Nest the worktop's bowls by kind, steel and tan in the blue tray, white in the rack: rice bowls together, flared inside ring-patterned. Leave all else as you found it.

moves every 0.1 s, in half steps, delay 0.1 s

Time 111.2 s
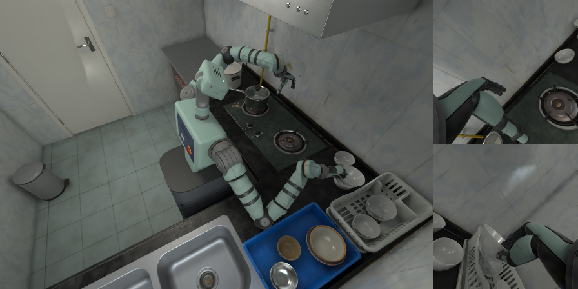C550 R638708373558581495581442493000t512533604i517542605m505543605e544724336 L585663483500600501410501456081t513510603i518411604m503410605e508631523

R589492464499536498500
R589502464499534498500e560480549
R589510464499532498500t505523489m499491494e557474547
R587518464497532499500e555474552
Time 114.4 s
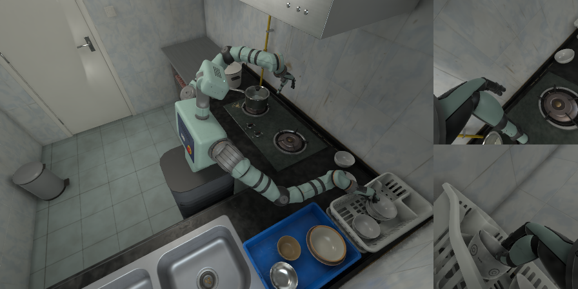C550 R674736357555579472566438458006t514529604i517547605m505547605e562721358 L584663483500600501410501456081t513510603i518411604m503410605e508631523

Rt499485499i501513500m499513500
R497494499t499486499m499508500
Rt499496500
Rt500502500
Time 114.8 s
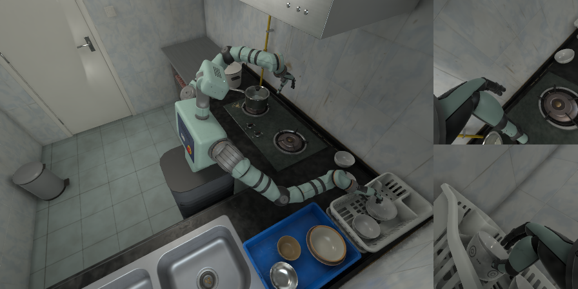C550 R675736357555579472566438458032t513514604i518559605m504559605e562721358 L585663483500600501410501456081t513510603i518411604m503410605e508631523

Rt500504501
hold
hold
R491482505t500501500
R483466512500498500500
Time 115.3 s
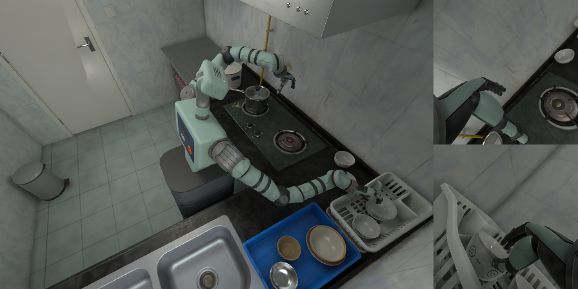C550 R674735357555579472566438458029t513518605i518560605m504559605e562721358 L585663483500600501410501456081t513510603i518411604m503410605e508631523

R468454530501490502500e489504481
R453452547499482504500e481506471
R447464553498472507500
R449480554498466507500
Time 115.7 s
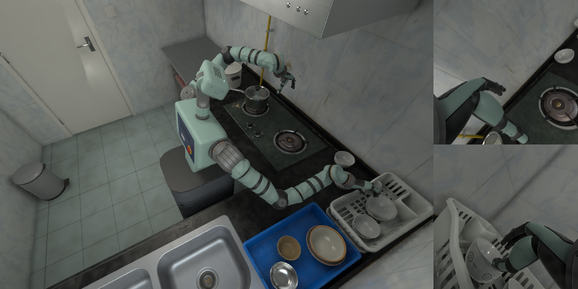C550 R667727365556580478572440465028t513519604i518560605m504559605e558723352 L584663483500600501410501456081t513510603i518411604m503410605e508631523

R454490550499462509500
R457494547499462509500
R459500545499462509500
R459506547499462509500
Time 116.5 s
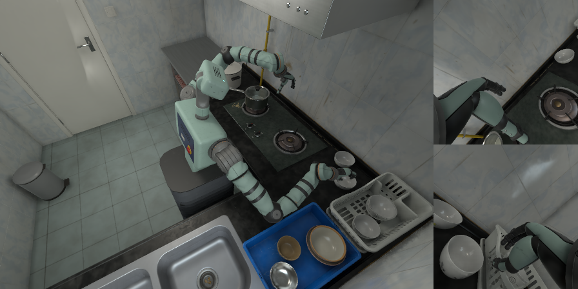C550 R650731386550586505585449512028t513519604i518560605m504559605e550718337 L584663483500600501410501456081t513510603i518411604m503410605e508631523

R496548518500476506500
R500532506499486504500
R501514502501492502500
hold
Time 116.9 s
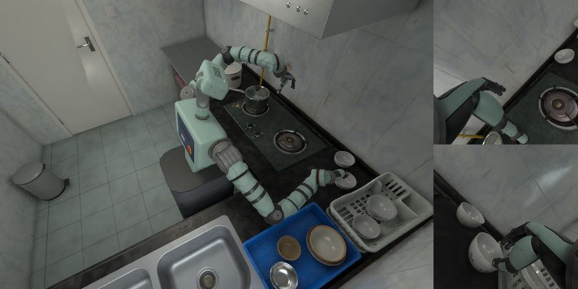C550 R650740389545588512585453525028t513519604i518560605m504559605e550716335 L585663483500600501410501456081t513510603i518411604m503410605e508631523

hold
R501518502t500503500i500498500m500498500
R503540503503500501500t500505500i500495500m500496500
R505544502m500496500
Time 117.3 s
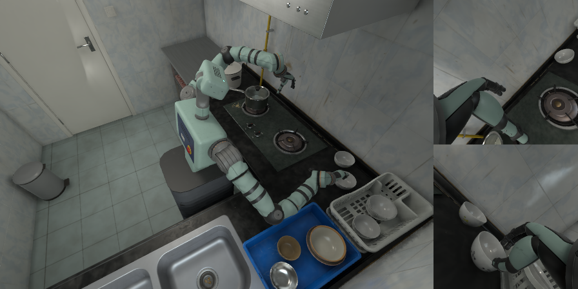C550 R651744390545588513584453526026t513520604i518559605m504558605e550718337 L584663483500600501410501456081t513510603i518411604m503410605e508631523

R505536502t500504500i500495500m500496500
R503522503t500504500i500495500m500496500
R501510502t500504500i500495500m500496500
R498502501t500504500i500495500m500496500
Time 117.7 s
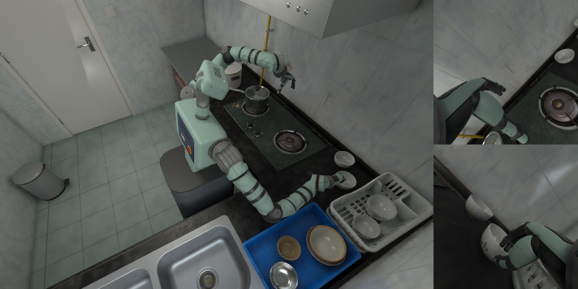C550 R652751390545588514585453525015t513525604i518552605m504553605e550721339 L585663483500600501410501456081t513510603i518411604m503410605e508631523

Rt500504500i500495500m500496500
Rt499504500i500495500m499496500
Rt499504500i500495500m499496500
Rt500505500i500494500m500495500
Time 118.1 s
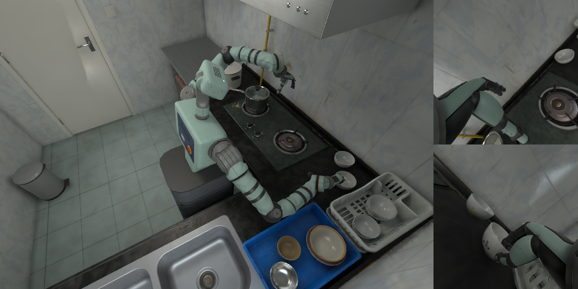C550 R652752390545588514585453525005t513530605i518547606m503548605e550721339 L584663483500600501410501456081t513510603i518411604m503410605e508631523

Rt500505500i500499500m500495500
Rt500503500i500499499m500497500
Rt501510496i499492497m500498498
Rt502518491i498486494m501495496
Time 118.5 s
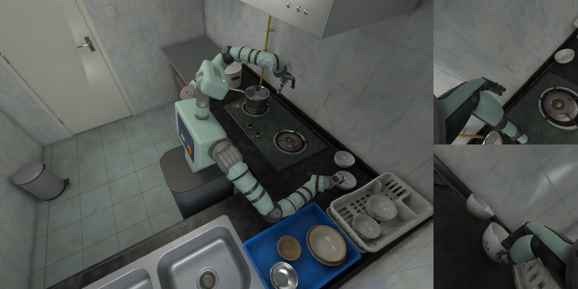C550 R652752390545588514585453525000t512532605i518545606m503546606e550721339 L584663483500600501410501456081t513510603i518411604m503410605e508631523

Rt503524487i498481491m501492495
Rt504523489
hold
hold
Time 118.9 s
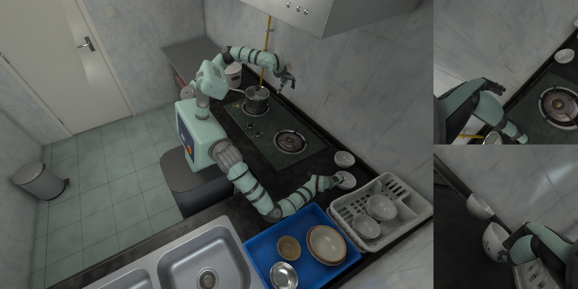C550 R652752390545588514585453525000t512534604i517543605m504545605e550721339 L585663483500600501410501456081t513510603i518411604m503410605e508631523

hold
R496484501
R496470501
R498446501500502500500
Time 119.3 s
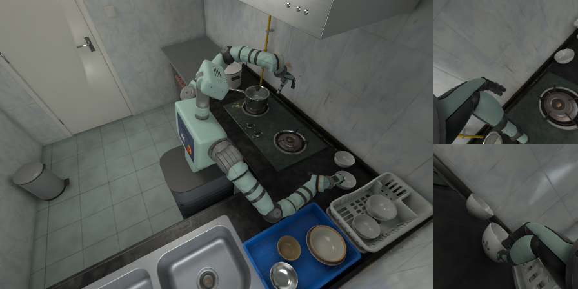C550 R652750390545588514585453525000t512534604i518543605m504545605e550720339 L585663483500600501410501456081t513510603i518411604m503410605e508631523

R497422499500506500500
R496404495500510500500
R495394491500516500500
R496392482499520498500
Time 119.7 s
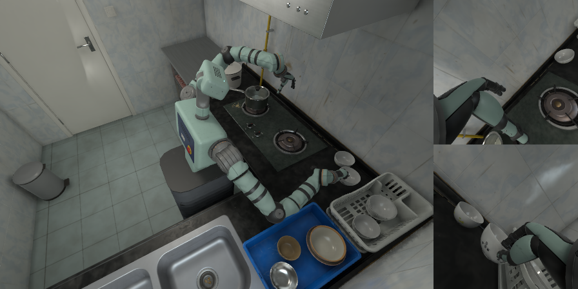C550 R652733389545589511586454520000t512534604i518543605m504545605e553714336 L585663483500600501410501456081t513510603i518411604m503410605e508631523

R496394472499522498500e519462493
R496408453500524500500e510460486
R493428432500526500500e499466479
R492458414499526498500
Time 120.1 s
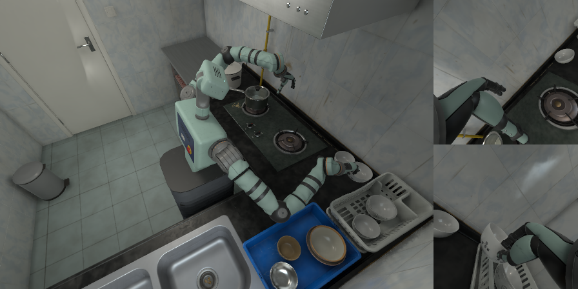C550 R652713380546589503588454505000t512534604i518543605m504545605e554705332 L585663483500600501410501456081t513510603i518411604m503410605e508631523

R492488401500528500500
R492502395500528500500
R492510395499526498500
R492516396499526498500
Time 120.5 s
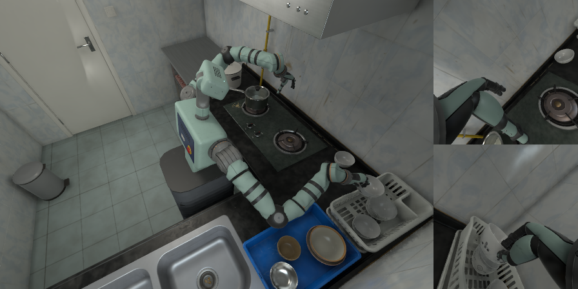C550 R650711358546589494588454487000t512534604i518543605m504545605e547704326 L585663483500600501410501456081t513510603i518411604m503410605e508631523

R492526401498524501500
R491544416498520501500
R493556434499516498500
R495550462499512498500
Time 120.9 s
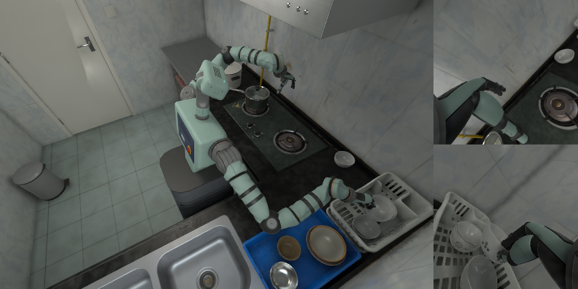C550 R649719338544589487585454473000t512534604i518543605m504545605e541708323 L584663483500600501410501456081t513510603i518411604m503410605e508631523

R496532484497508499500
R497514497
hold
hold
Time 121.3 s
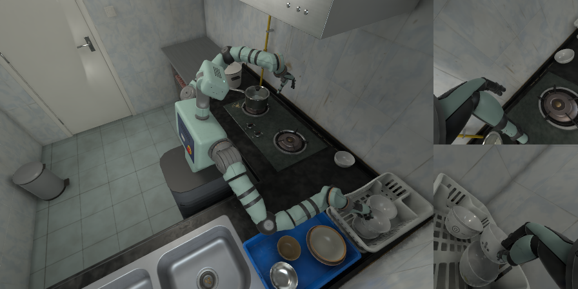C550 R649726334544588484583453470000t512534604i518543605m504545605e540711324 L585663483500600501410501456081t513510603i518411604m503410605e508631523

hold
R491506499499500498500
R488520496499500496500
R488532496497500492500e481520500
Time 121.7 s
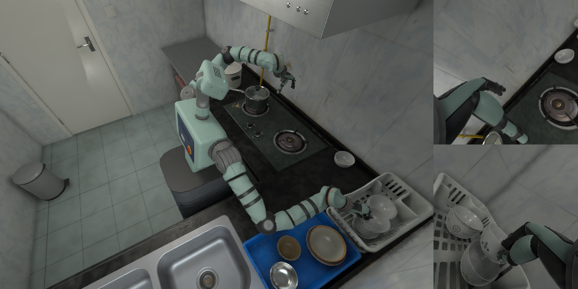C550 R648728334545588484583453470000t512534604i518543605m504545605e538713324 L585663483500600501410501456081t513510603i518411604m503410605e508631523

R489540498498500490500
R491538499
R494530500499500496500
R496518501
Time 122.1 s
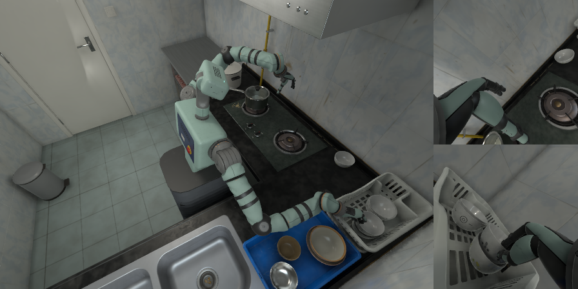C550 R647737333549586483580449470000t512534604i518543605m504545605e535718325 L584663483500600501410501456081t513510603i518411604m503410605e508631523

R496508501
R496500501t506522489i498483492m500491495
hold
hold
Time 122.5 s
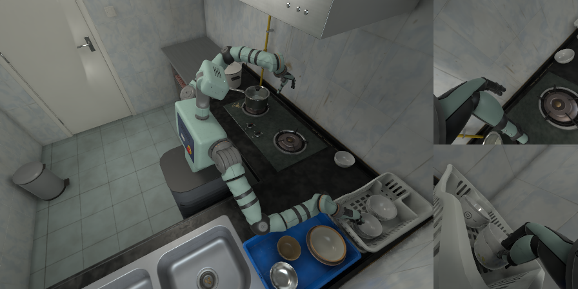C550 R647740333549585483580448471000t512534604i518543606m504545605e535719326 L585663483500600501410501456081t513510603i518411604m503410605e508631523

hold
R498496501t502512496i499491497m500496498
R498498501t499500500i499500500m501500500
Rt500499500i500501500m500501500
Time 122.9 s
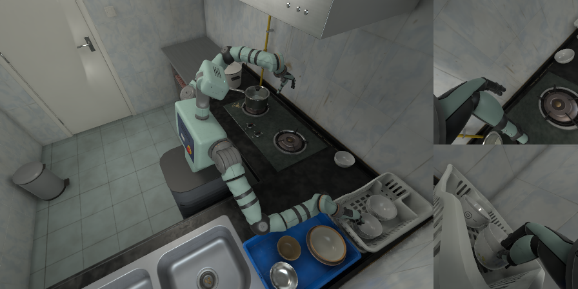C550 R647740333549585483580448471000t512534604i519544606m503546605e535719326 L585663483500600501410501456081t513510603i518411604m503410605e508631523

Rt501499500i500502500m500502500
R496494501t501500499i500503500m500503500
Rt501499499i500506501m500503500
Rt501492499i500513498m500508500
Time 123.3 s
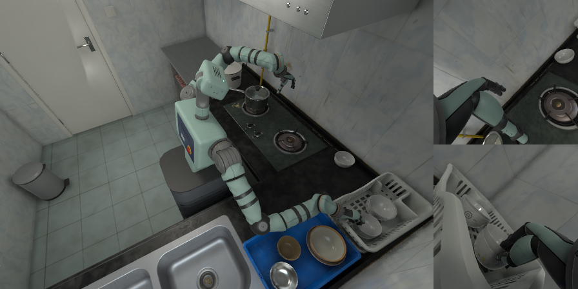C550 R647740333549585483580448471004t512530604i518545606m504548605e535719326 L585663483500600501410501456081t513510603i518411604m503410605e508631523

R496494501t501486500i500516497m500511500
R496486501t501489500i500516498
R494478502t500495501i500507500
R494464506i499501501
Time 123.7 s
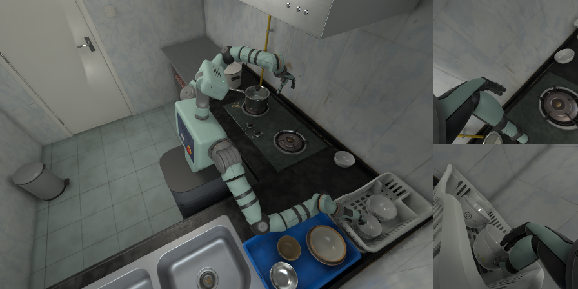C550 R646738334549585483580448471028t513519604i518561605m504559605e535718325 L584663483500600501410501456081t513510603i518411604m503410605e508631523

R493448515500498500500
R494436532500494500500i500498500e516474492
R498434554500492500500i500499500e525474498
R502448578501488502500
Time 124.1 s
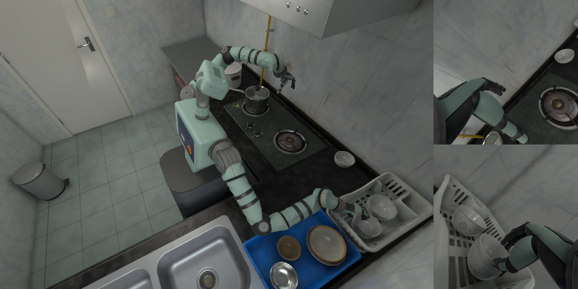C550 R646727339550585484581448473028t513519605i518560605m504559605e538714324 L584663483500600501410501456081t513510603i518411604m503410605e508632523

R508470593501484502500
R512484600501484502500
R513492602501482502500
R511494602501480502500
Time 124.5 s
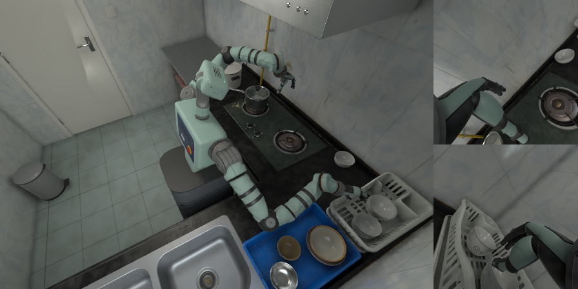C550 R649722360550586490584449482028t513519605i518560605m504559605e546715331 L585663483500600501410501456081t513510603i518411604m503410605e508632523

R511496602501480502500
R513496602501478502500
R513498602501478502500e540500545
R513502602501478502500e539500550
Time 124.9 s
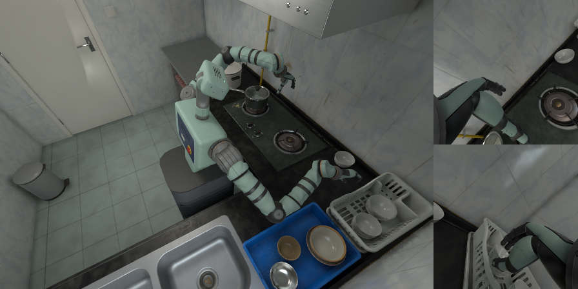C550 R652722382549587497587451495028t513519605i518560605m504559605e555716341 L584663483500600501410501456081t513510603i518411604m503410605e508631523

R515506601501478502500e537502555
R517512600501480502500e534504558
R516518598500482500500
R517528596500482500500
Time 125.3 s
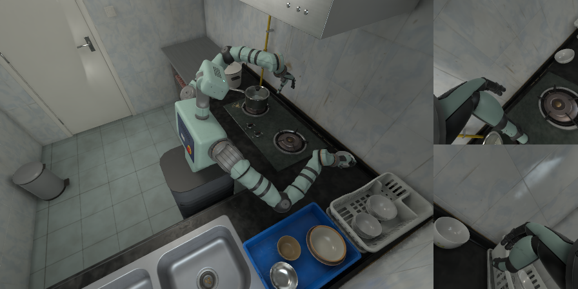C550 R657725405548588504587452509028t513519605i518560605m504559605e563717353 L584663483500600501410501456081t513510603i518411604m503410605e508631523

R517540589501482502500
R517552570503486501500
R515560552502488499500
R510550528500492500500
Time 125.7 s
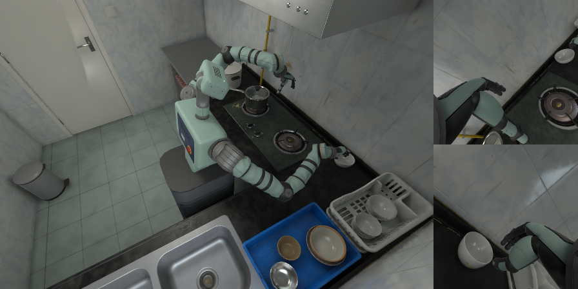C550 R661735423546588510586453519028t513519605i518560605m504559605e566719365 L585663483500600501410501456081t513510603i518411604m503410605e508631523

R503534509500496500500
R499516503
hold
hold
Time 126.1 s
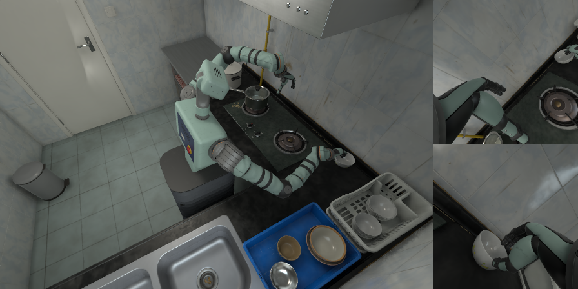C550 R663742425545588511586453521028t513519605i518560605m504559605e566720367 L584663483500600501410501456081t513510603i518411604m503410605e508631523

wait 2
R497496499
hold
R497496499
hold
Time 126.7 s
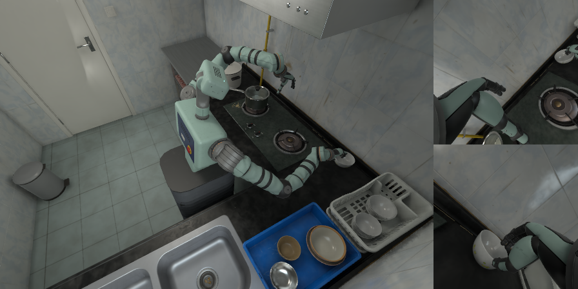C550 R663742425545588511586453521028t513519605i518560605m504559605e566720367 L584663483500600501410501456081t513510603i518411604m503410605e508631523

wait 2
R503514501t500506500i500495500m500495500
R508532504500498500500
R508534505t500506500i500495500m500495500
R506528504t500505500i500495500m500495500
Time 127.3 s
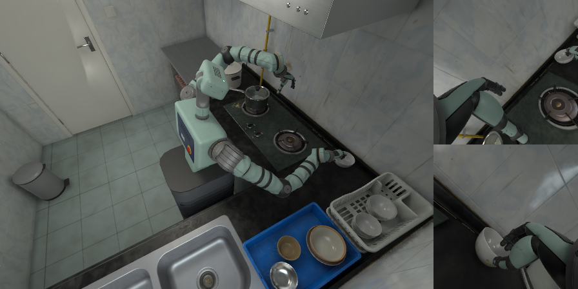C550 R664748425545588512586453522019t513524605i518556605m504555605e566721369 L584663483500600501410501456081t513510603i518411604m503410605e508631523

R503518503t500505500i500495500m500495500
R501508502t500505500i500495500m500495500
R496502501t500505500i500495500m500495500
Rt500506500i500495500m500495500
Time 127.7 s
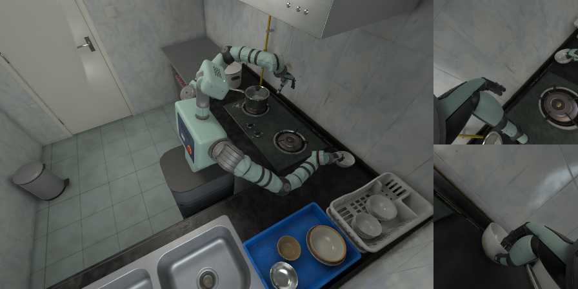C550 R666752426545588512586453522008t513529605i518550605m504550605e566722371 L585663483500600501410501456081t513510603i518411604m503410605e508631523

Rt500506500i500494500m500495500
Rt500505500i500494500m500499500
R498496501t501509496i500494497m500497498
R498496501t502519491i499489494m500494496
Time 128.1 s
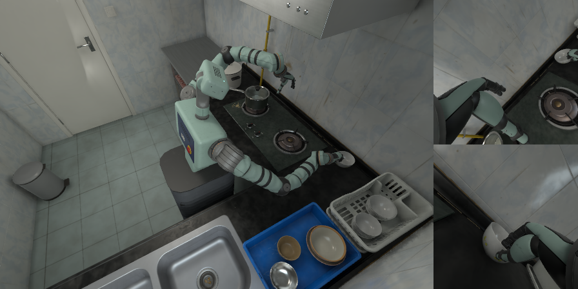C550 R665752426545588512586453522001t513533606i518546606m504547606e566722371 L584663483500600501410501456081t513510603i518411604m503410605e508631523

Rt503526486i498485491m500491495
hold
Rt503523488i497484492
Ri495486493m501491495
